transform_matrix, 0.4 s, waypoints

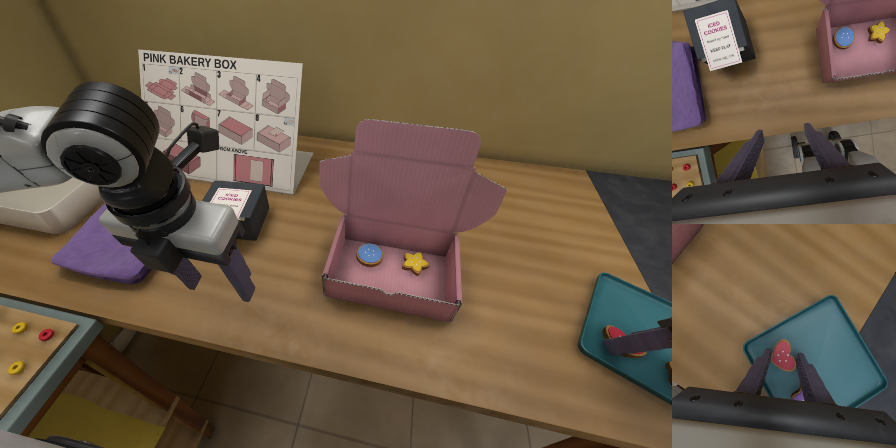R 467 -398 870, 23 12 -97, 44 -90 0, 46. L 348 238 991, 13 0 -99, 0 -100 0, 75. Base. Head 13 46. Camera 148 19 1374, 67 16 -72, 23 -97 0
right matrix: 0.868 0.438 0.234 0.467 0.423 -0.899 0.116 -0.398 0.261 -0.002 -0.965 0.870; gripper: 0.046
left matrix: 0.992 0.002 0.130 0.348 0.002 -1.000 -0.002 0.238 0.130 0.003 -0.992 0.991; gripper: 0.075
base: 0.000 0.000 0.000
head: 0.236 0.808

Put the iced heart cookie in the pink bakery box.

right matrix: 0.868 0.438 0.234 0.467 0.423 -0.899 0.117 -0.395 0.261 -0.003 -0.965 0.908; gripper: 0.044
left matrix: 0.992 0.002 0.129 0.348 0.002 -1.000 -0.002 0.238 0.129 0.003 -0.992 0.991
head: 0.237 0.808
